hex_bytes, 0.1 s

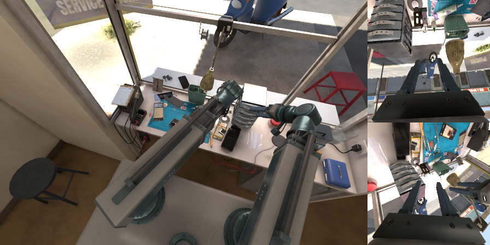R 348 622 454, -33 73 60, -78 -57 26, 40. L 232 611 595, 19 68 70, -96 0 27, 44. Camera 968, 0 84 54, 100 0 0

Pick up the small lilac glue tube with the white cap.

8357BA8588008008007F4855800848800800800733
